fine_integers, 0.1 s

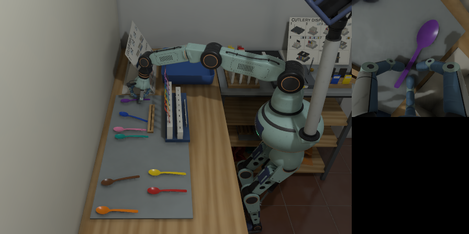R 720 -188 866, 21 5 -98, 16 -99 -1, 28, tips 0 -22 132, 19 11 133, -19 11 133. Base. Camera 531 1266 1973, -1 -76 -65, -100 0 2
71962,-18787,86598,-30847,-2543,-3344,2804,0,-2191,13243,1925,1097,13305,-1904,1100,13267,0,0,0

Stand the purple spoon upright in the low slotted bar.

71959,-18783,86150,-30843,-2542,-3362,1813,0,-1591,13243,1425,797,13305,-1504,800,13267,-2,21,0
